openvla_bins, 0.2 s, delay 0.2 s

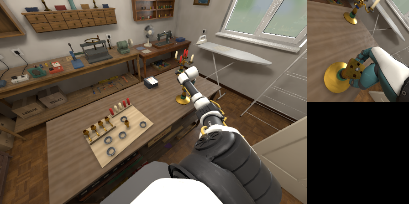R 283 -127 880, 0 69 72, 44 -65 62, 51, tips 14 12 124, 24 78 126, 6 78 126, -10 43 56, -22 42 51. Base. Head -37 46. Camera 696, 0 -69 -72

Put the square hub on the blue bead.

128 128 128 128 128 128 181 128 123 128 128 135 128 128 135 128 128 127 130 128 126 130 128 128 128 128 128
